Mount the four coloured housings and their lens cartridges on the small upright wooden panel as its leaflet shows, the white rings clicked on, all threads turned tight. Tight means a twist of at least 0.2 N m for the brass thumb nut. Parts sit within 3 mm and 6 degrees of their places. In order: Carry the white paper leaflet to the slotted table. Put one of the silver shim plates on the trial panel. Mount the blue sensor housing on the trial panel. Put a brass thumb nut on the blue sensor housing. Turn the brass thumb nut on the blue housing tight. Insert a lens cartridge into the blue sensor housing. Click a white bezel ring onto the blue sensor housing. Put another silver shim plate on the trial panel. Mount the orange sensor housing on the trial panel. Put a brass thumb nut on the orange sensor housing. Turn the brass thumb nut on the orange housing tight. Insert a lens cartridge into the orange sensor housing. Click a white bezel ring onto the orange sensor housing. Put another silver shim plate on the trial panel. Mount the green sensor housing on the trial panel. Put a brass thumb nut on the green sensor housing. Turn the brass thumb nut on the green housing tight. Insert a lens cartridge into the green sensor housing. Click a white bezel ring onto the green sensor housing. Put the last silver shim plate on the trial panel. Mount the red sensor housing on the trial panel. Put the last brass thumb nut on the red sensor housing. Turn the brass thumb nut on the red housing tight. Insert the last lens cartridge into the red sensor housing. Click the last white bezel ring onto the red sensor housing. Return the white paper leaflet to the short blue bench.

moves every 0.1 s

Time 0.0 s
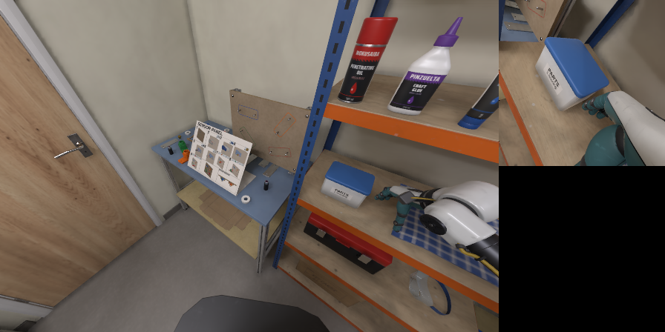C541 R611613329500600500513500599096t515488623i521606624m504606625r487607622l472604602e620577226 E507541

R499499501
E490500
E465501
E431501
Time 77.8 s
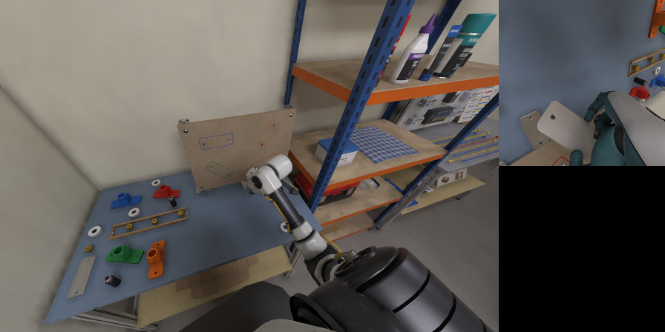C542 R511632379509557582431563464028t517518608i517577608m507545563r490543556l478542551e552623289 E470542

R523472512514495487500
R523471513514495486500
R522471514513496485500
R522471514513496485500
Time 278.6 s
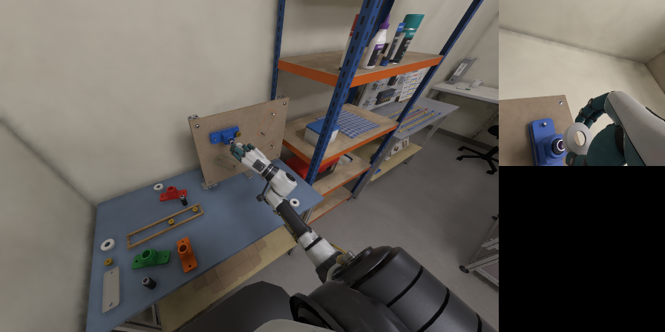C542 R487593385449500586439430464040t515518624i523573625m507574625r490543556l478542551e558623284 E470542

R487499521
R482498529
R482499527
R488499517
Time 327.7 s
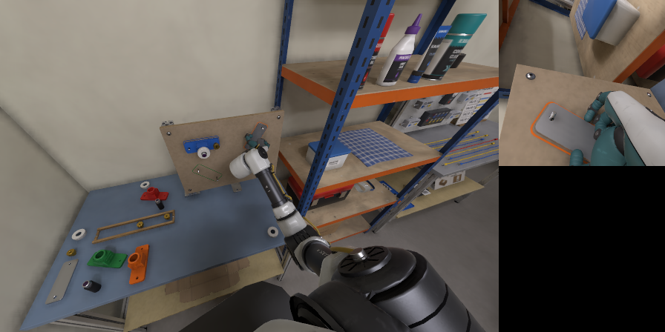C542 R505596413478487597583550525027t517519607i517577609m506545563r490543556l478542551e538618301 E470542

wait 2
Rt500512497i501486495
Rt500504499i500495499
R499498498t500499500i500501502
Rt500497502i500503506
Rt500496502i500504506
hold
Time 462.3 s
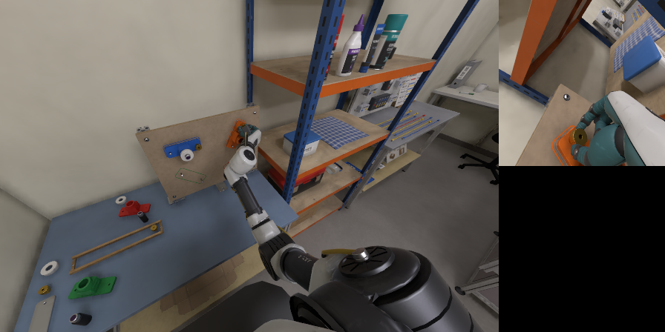C542 R492585415451499587587510549008t512531624i517563625m507545563r490543556l478541551e519620296 E470542

R500498498497500504500
R500499498498500503500t511535483
R500499498499500502500
R500499498499500502500
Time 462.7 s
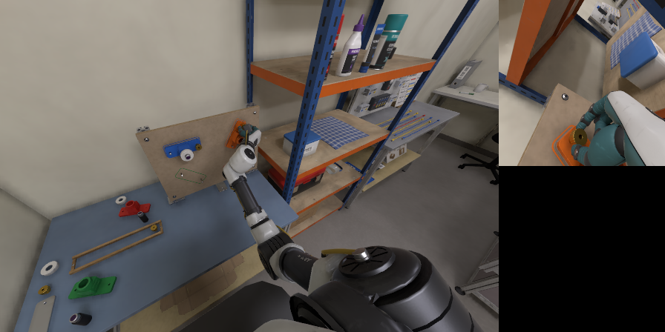C542 R492585415451500587586514549008t512531624i517563625m507545563r490543556l478541551e518620296 E470542

R500499498499500502500
R500499498499500502500t513535483
R500498498499500502500
hold
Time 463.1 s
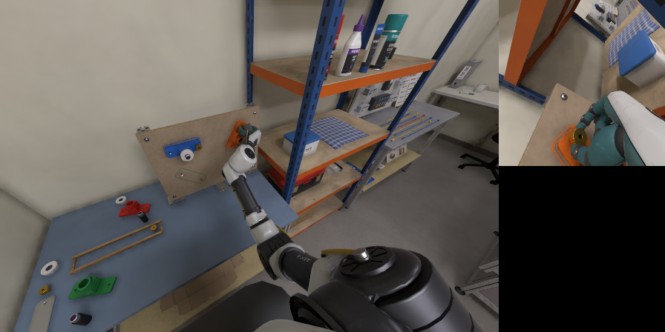C542 R492585415451500587586516549008t513531624i517563625m507545563r490543556l478541551e518619296 E470542

R500498498
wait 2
R500498498499500502500
R500498498498500504500t514536483
R500498498497500505500
R500498498497500504500
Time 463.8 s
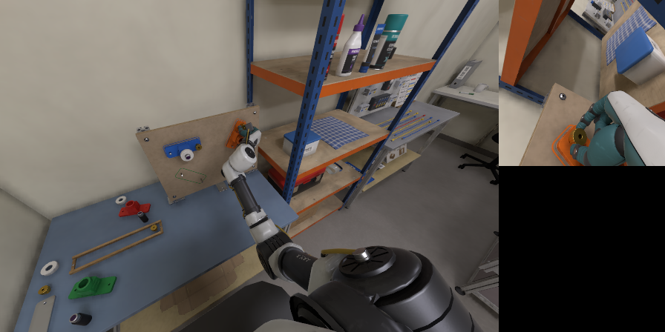C542 R492585415451500587585519548008t513531624i517563625m507545563r490543556l478541551e517619296 E470542

R500498498498500503500
hold
hold
R500498498499500502500
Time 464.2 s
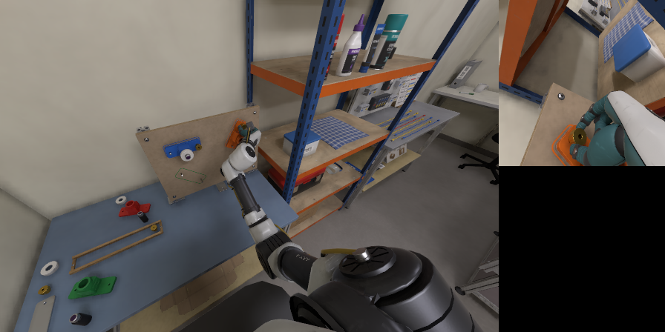C542 R492585415451500587585523548008t514531624i517563625m507545563r490543556l478541551e517619297 E470542

R500498498498500504500
R500498498498500505500
R500498498498500504500t514536482
R500498498498500503500
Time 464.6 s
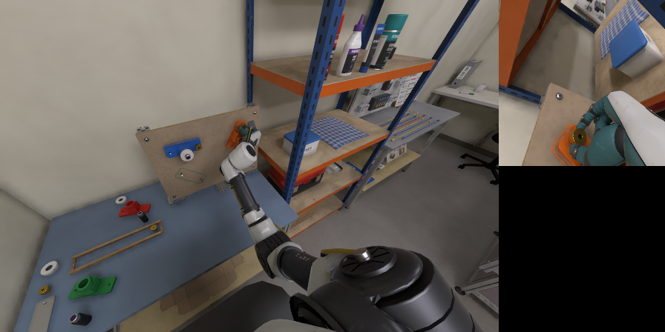C542 R492585415451500587583528547008t514531624i517563625m507545563r490543556l478541551e516619297 E470542

hold
hold
R500497498499500502500
R500497498498500504500
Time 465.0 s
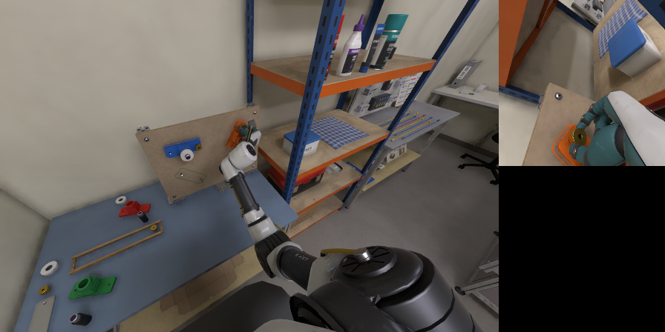C542 R492585415451500587583530547008t515531624i517563625m507545563r490543556l478541551e516619297 E470542

R500498498498500505500
R500498498498500504500
hold
R500498498499500502500
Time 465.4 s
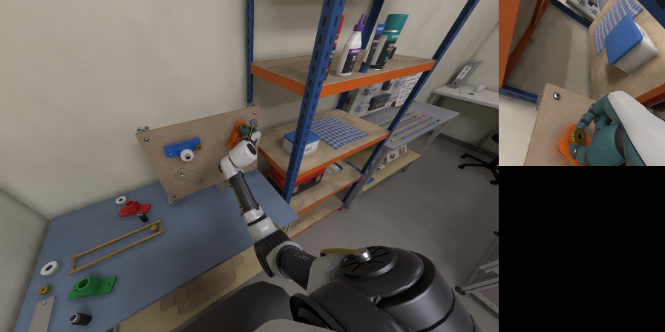C542 R492585415451500587582534546008t515531624i517563625m507545563r490543556l478541551e516618297 E470542

Rt515536482i505469485
hold
hold
R500497498499500502500i506470487
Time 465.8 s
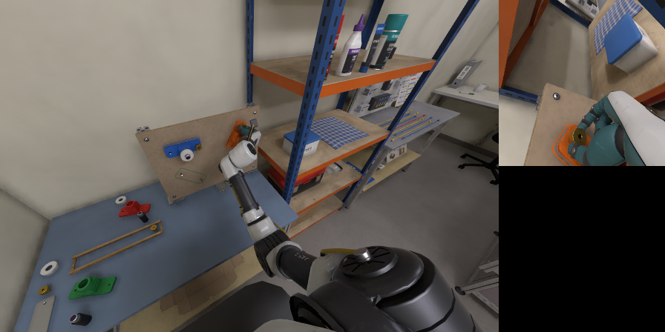C542 R492585415451500587582535546009t517530624i515563624m507545563r490543556l478541551e516618297 E470542

R500497498498500504500
R500497498497500505500
R500498498497500505500
Rt507533483i507469485
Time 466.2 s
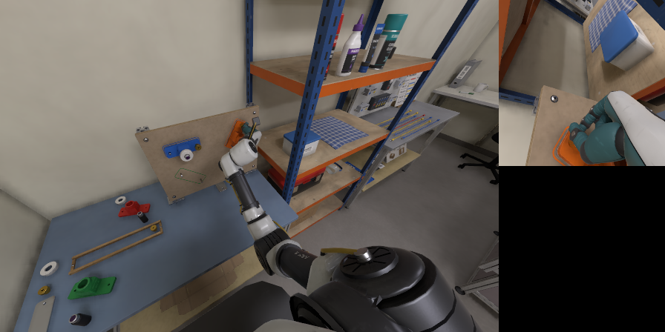C542 R492585415451500587580540545000t530560611i516557623m507545563r490543556l478541551e515618298 E470542

R497498497t490513495i507469484
Rt490501503
Ri505475486
Rt492502500i505473485
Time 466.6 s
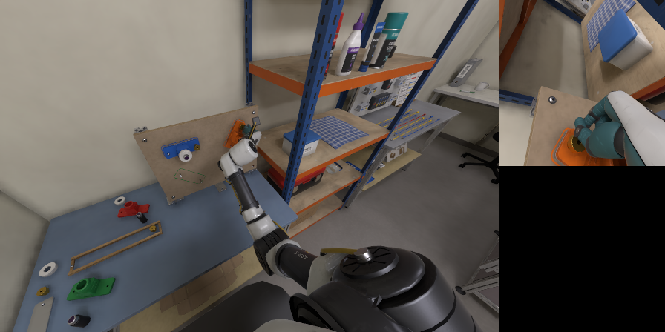C542 R492585415451501587580541544000t527563611i516555623m507545563r490543556l478541551e514618297 E470542

Ri506472485
R499497498500500500500t492501500
Ri506471484
R498497497t493501500i506473484
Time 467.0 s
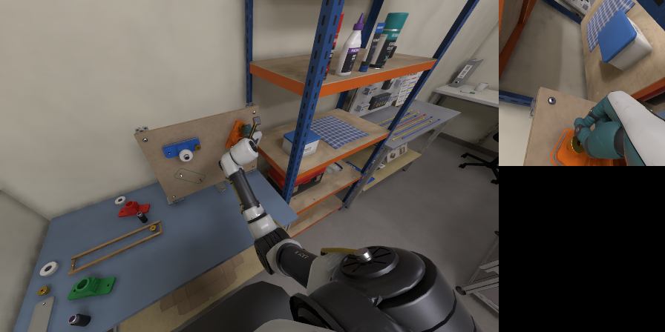C542 R493585415452501587580541544000t527563612i517554623m507545563r490543556l478541551e515617298 E470542

Rt493502499i505474484
hold
Rt493500501i504477485m500500499r500501499l500501499
R496496494t492493505i502484490m500501497r500501498l500501498
R497496493t491486508i500492495r500501498
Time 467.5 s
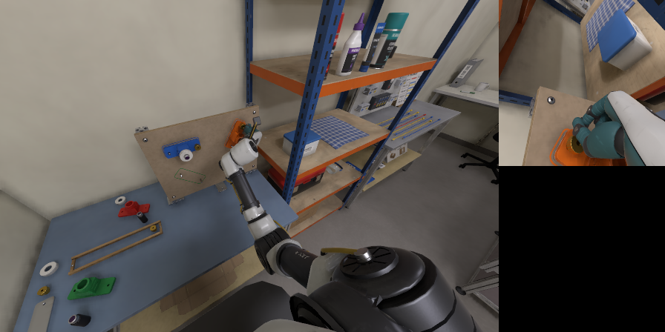C542 R493586415451501587580541544000t532561613i522553622m507546561r490543555l478542550e515617298 E470542

R499495490t488479511i496500498m500501497r500501498l500501498
R502495489t486475512i493506501m500500499l500501499
R504498486t491479508i498504500m500499503r500499502l501499502
R505499484t493494502i500490496m500498506r500498504l501498504
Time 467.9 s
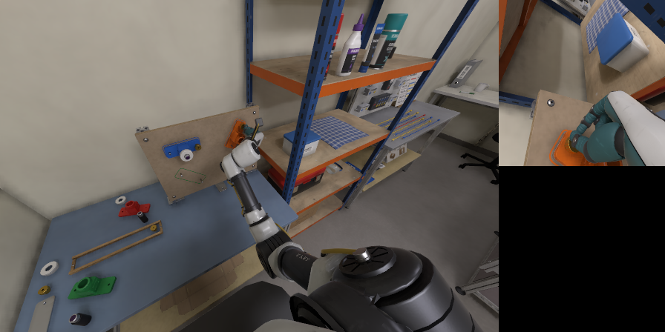C542 R494585412451501587580541544000t520541623i516560623m507545561r490543555l478542550e516619297 E470542

R503500488t498515491i504475488
Rt502528484i505471485m500500502r500500501
R502499498t497495503i497510504m499499510r500498509l501498508
Rt496495503i496510504
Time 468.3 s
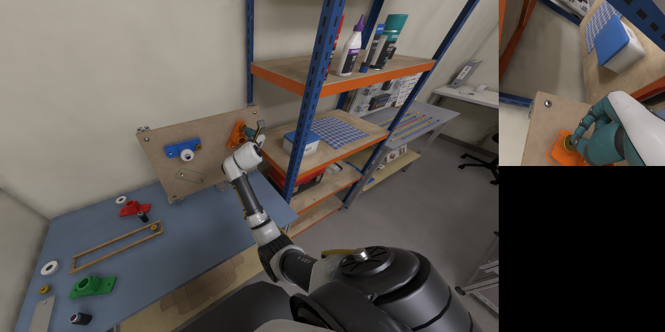C542 R496585410451501587580541544000t518542623i517556623m506543570r490540562l479539556e518620295 E470542

Rt497498502i497507503
R499498498t499502501
Ri500498500
R499498498t500488500i499507500
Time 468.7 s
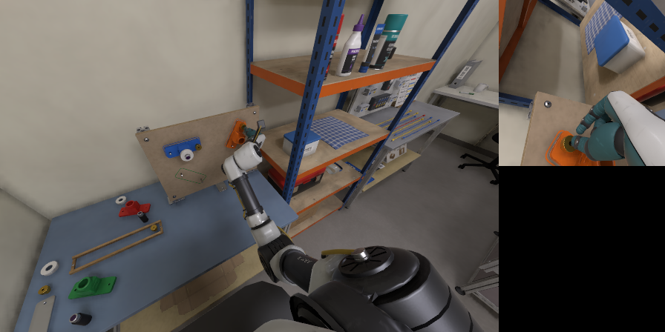C542 R496585410451501587580541544000t516542625i516560625m506543574r490540566l479539560e518620295 E470542

R502498495t500476500i499516500
R505498490
R509498482
R510498479
